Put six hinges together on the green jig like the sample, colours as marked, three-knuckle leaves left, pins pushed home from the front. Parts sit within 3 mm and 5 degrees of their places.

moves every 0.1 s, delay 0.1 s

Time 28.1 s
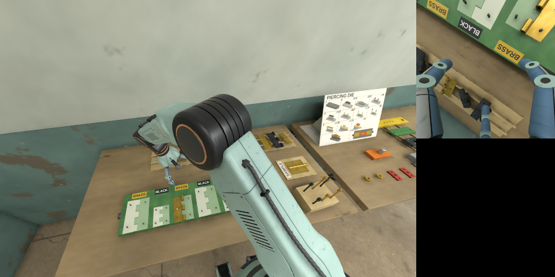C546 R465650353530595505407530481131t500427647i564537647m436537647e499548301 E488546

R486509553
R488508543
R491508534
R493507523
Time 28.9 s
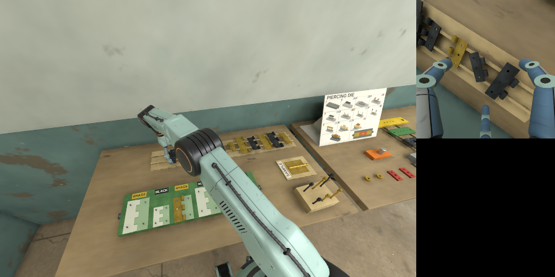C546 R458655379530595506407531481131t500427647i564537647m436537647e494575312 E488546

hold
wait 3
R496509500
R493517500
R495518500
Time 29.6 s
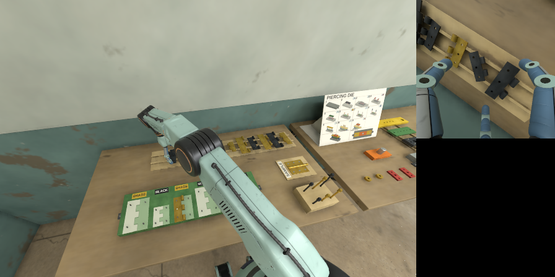C546 R456658379530595506407531481131t500427647i564537647m436537647e493578312 E488546

R498514500t500506500i496497500m504498500
R500509500t500512500i490494500m509495500
R501506500m509495500
Rt500508500i492496500m509495500
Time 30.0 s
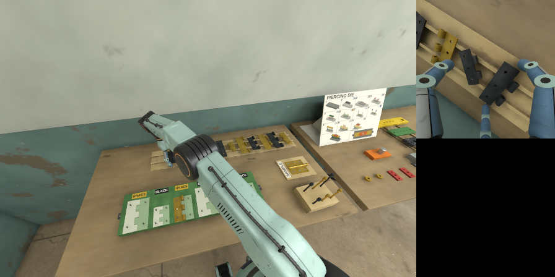C546 R456663379530595506407531481117t500435647i558533647m441534647e492581312 E488546

R500501500t500502500i500501500m500501500
Rt500495501i496498501m504498501
Rt500498501i490495501m509496501
Rt500503501i485492501m514493501
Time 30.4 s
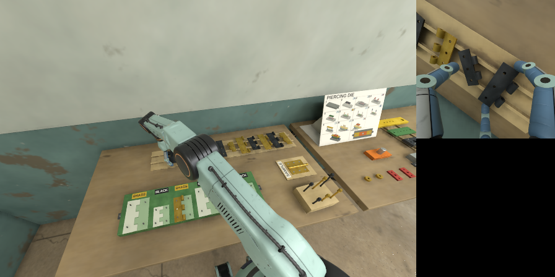C546 R456663379530595506407530481113t500436647i556532647m443532647e492581312 E488546

R500501500500500499500m514493501
R500500500
R501498500t500502500
R501495500
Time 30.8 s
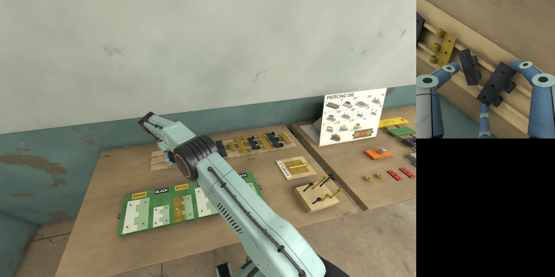C546 R456663379530595507407531481106t500440648i555527647m444528647e492581312 E488546

R500491500
R499486500
R500481500
R500477499
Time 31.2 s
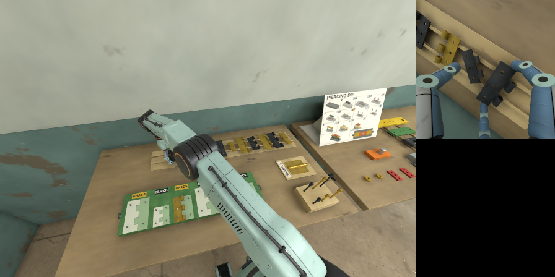C546 R456659379530595507407531481106t500441648i555527647m444528647e493578312 E488546

R500475499
R500484500
hold
hold
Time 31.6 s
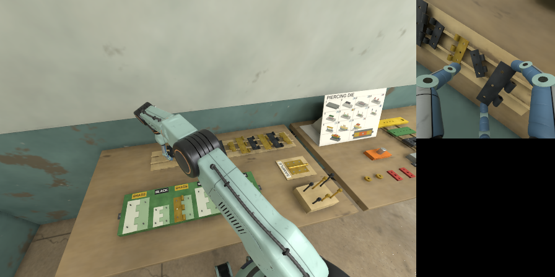C546 R456651379530595507407531481106t500441648i555527647m444528647e493575311 E488546

R505500498
R510499494
R519499489
R528499484
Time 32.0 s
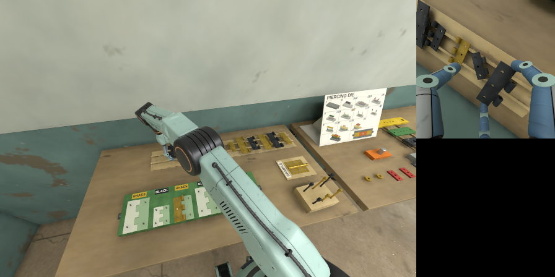C546 R459651378531595507407531481106t500441648i555527647m444528647e496567310 E488546

R540499478500500501500
R548498473
R554498470499500501500
R556499468498501501500
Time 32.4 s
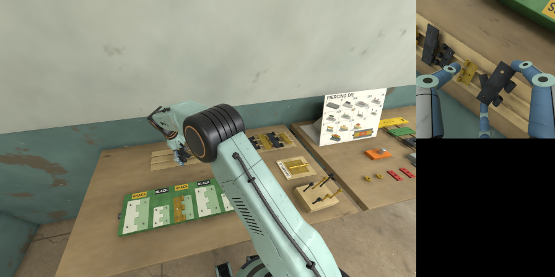C546 R477651368529595507407530481105t500441648i555527647m444528647e508545304 E488546

R558499467498501501500
R557499468499501501500
R557499468
R557499467499500501500
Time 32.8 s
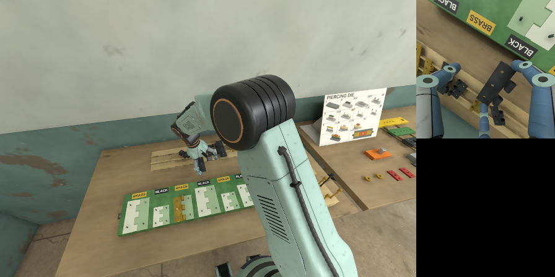C546 R501650354527596506406527481105t500441648i555527647m444528647e522530296 E488546

R558499467498500501500
R557499468
R556499469499501500500
R556499469499501501500
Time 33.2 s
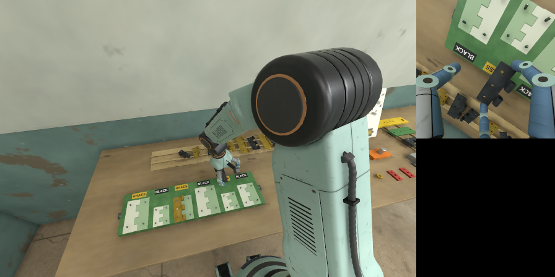C546 R526650340525597505405526481105t500441648i555527647m444528647e534520288 E488546

R555500469
R552502471
R543506476
R532509482
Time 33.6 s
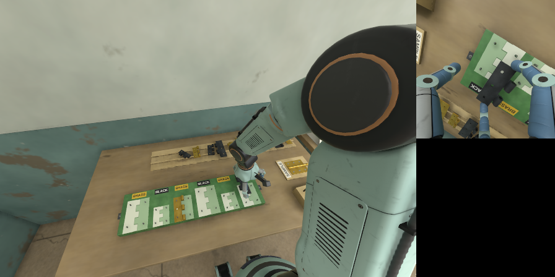C546 R549651327524597504405524482105t500441648i555527647m444528647e544515281 E488546

R519511490
R508510496
R503506498
hold
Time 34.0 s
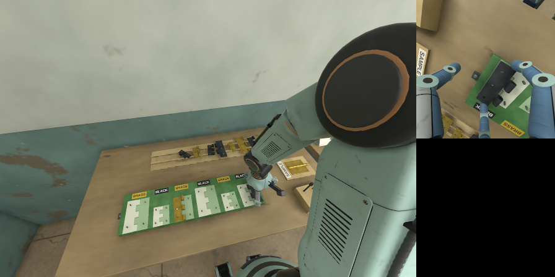C546 R556655323524597504405524482105t500441648i555527647m444528647e545516283 E488546

hold
hold
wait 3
R498501501
R497503502
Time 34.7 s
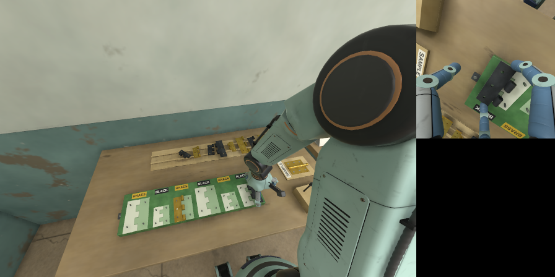C546 R556655323524597504405525482105t500441648i555527647m444528647e545516284 E488546

R498503501
R500503500
R500503500
R500502500
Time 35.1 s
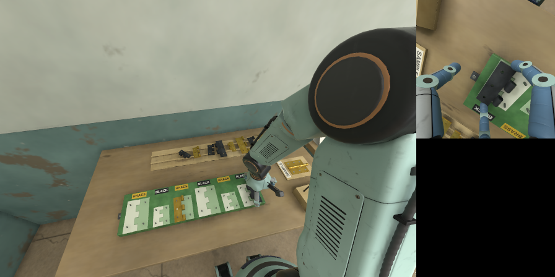C546 R555657323524597504405525482105t500441648i555527647m444528647e544517285 E488546

R500502500
hold
hold
hold
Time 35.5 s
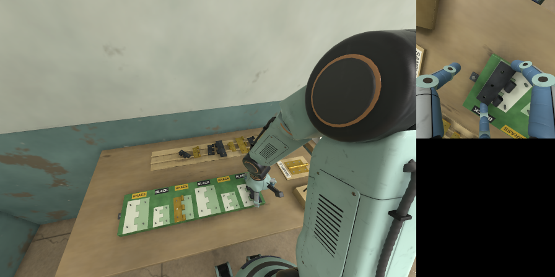C546 R555657323524597504405525482105t500441648i555527647m444528647e544517286 E488546

R500501500i488497500m512497501
Rt500496500i493500501m507500501
Rt500489500i503506501m498505501
Rt500486499i509509500m493508500
R501500500i509509499m492509499
Ri506506498m492510498
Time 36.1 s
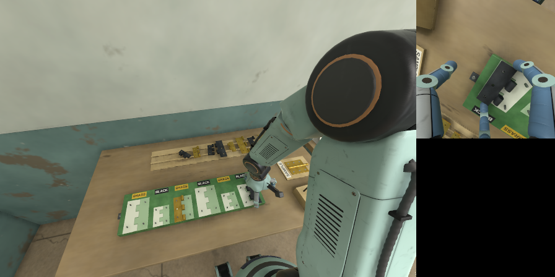C546 R555657323524597504405524482121t500430648i560533648m441531648e545517286 E488546

R501500501t500498499i502503499m494508498
Rm495506498
Rm499502499
Rm501498500
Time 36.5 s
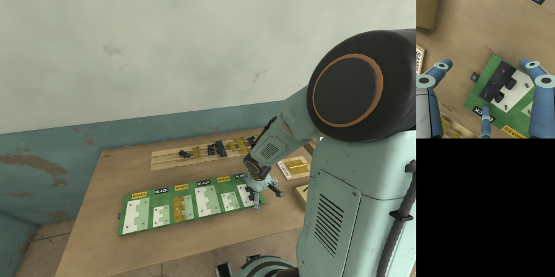C546 R556657324524597504405524482134t500427647i564537647m434540646e545517286 E488546

Rm503497501
hold
hold
R501494500
R502488502
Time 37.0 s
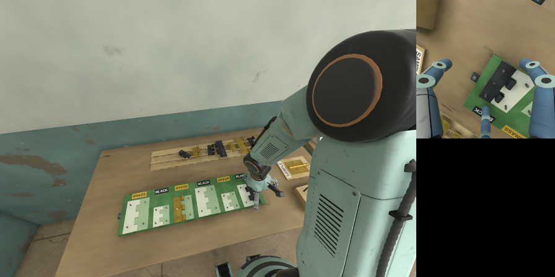C546 R556656323524597504405524482132t500426646i564537647m436537646e545517285 E488546

R506481508
R512478516
R523481529
R532490540
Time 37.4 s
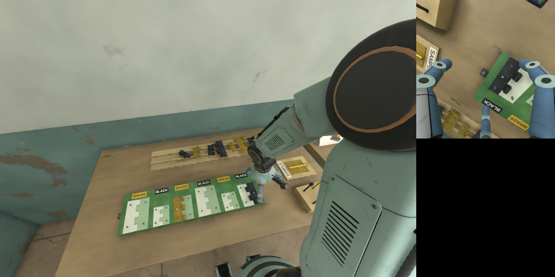C546 R562648331524597504405524482132t500426646i564537647m436537646e548515281 E488546

R538498549500499499500
R541502552501499498500
R541504552
R541504552501500498500
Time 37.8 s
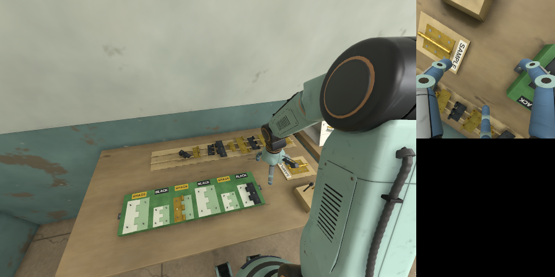C546 R579648353525597504405525481132t500426646i564537647m436537646e554522294 E488546

R542504553501500497500
R542504553
R542505554501499498500
R541505553502499498500
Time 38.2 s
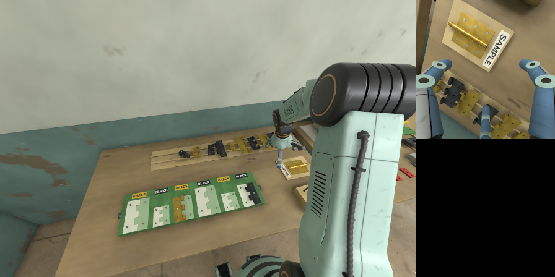C546 R597650375527596504406528481132t500426646i564537647m436537646e562534308 E488546

R541505553
R541505552502500498500
R541505552
R537506549501500498500
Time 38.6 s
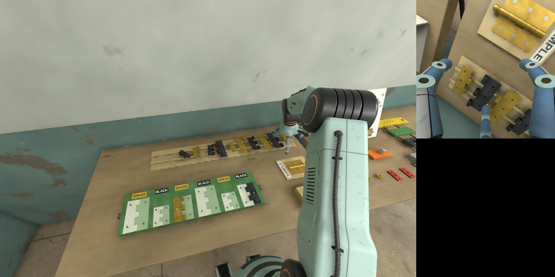C546 R614652398529596505406529481132t500426646i564537647m436537646e572553321 E488546

R532507542
R525508533
R517507522
R510505513
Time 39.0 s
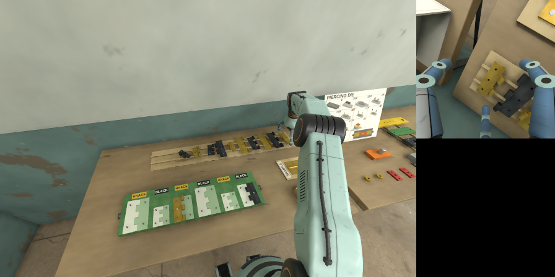C546 R625655412530595505407530481132t500426646i564537647m436537646e579577329 E488546

R504502507
hold
hold
hold
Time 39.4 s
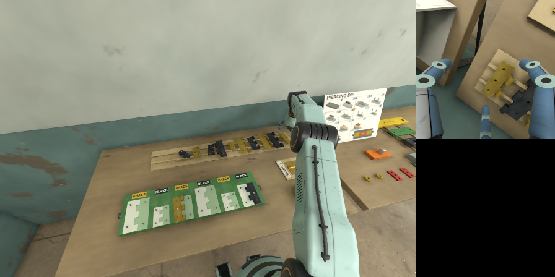C546 R627655414530595506407531481132t500426646i564537647m436537646e579581330 E488546

hold
hold
hold
R501509502500499500500
R502517504
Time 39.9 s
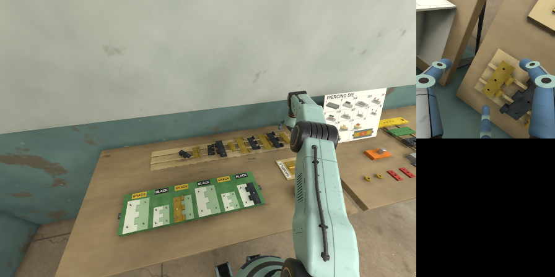C546 R627656415530595506407531481132t500426646i564537647m436537646e579582330 E488546

R502519504
R501514502t500505500i495497500m505497500
R500509500t500512500i490494500m511494500
R500505500i490494500m510494500
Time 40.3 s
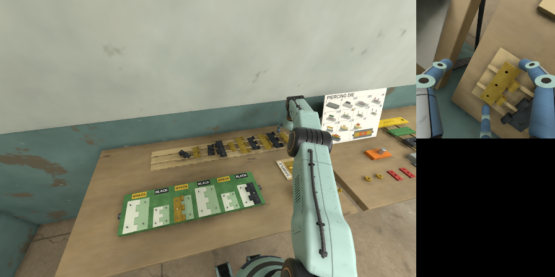C546 R627663416530595506407531480121t500431647i560535647m441535647e580588331 E488546

R500503500t500508500i496497500m504497500
Rt500501500
Rt500495501i494497501m506497501
Rt500499501i489495501m512494501
Rt500504501i484492501m516492501
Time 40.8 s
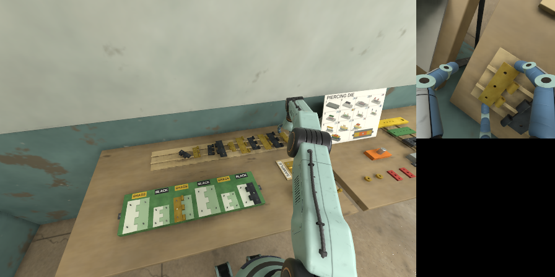C546 R627663416530595506407531480113t500435647i557531646m444531646e580589331 E488546

Rt500506501
R500499500
R500498500
R500495500
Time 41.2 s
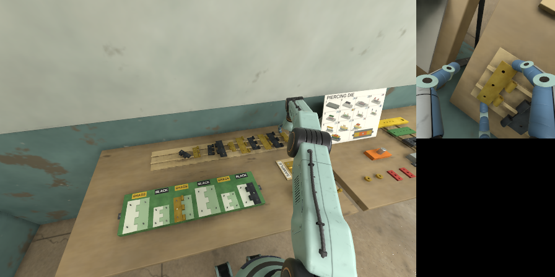C546 R627663415530595506407531480106t500440648i556527647m445527647e580588331 E488546

R500491500
R500485500
R500481500
R500477500
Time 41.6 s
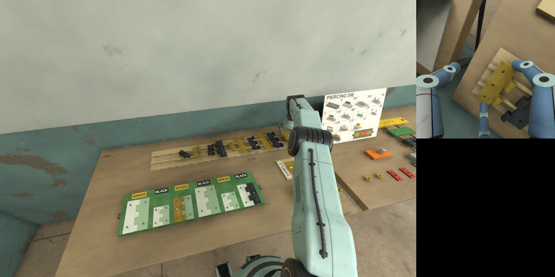C546 R627658416530595506407531480106t500441648i556527647m445527647e580586330 E488546

R499476499
R499484499
R500494500
hold
